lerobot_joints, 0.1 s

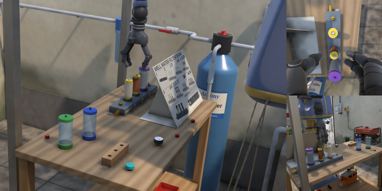R joints 93 50 -109 90 -73 1 135, 801 -427 206, 0 -1 -100, 100 -9 0, 66, tips 0 -45 177, 15 44 177, -15 43 178. Torso joints 882. Base. Camera -22 1427 798, 36 -87 -35, -91 -41 8
{"j1.pos": 92.8, "j2.pos": 50.5, "j3.pos": -109.2, "j4.pos": 90.1, "j5.pos": -73.1, "j6.pos": 1.1, "j7.pos": 134.9, "grip.pos": 44, "thumb_x.pos": 0.0, "thumb_y.pos": -45.4, "thumb_z.pos": 176.9, "index_x.pos": 15.2, "index_y.pos": 43.6, "index_z.pos": 177.5, "middle_x.pos": -15.2, "middle_y.pos": 43.3, "middle_z.pos": 178.3, "t1.pos": 881.8, "forward.pos": 0.0, "left.pos": 0.0, "turn_left.pos": 0.0}

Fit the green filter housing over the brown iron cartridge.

{"j1.pos": 93.5, "j2.pos": 46.9, "j3.pos": -109.9, "j4.pos": 92.4, "j5.pos": -72.6, "j6.pos": 1.2, "j7.pos": 133.3, "grip.pos": 44, "thumb_x.pos": 0.0, "thumb_y.pos": -45.7, "thumb_z.pos": 176.9, "index_x.pos": 15.2, "index_y.pos": 43.8, "index_z.pos": 177.6, "middle_x.pos": -15.2, "middle_y.pos": 43.5, "middle_z.pos": 178.4, "t1.pos": 877.4, "forward.pos": 0.0, "left.pos": 0.0, "turn_left.pos": 0.0}
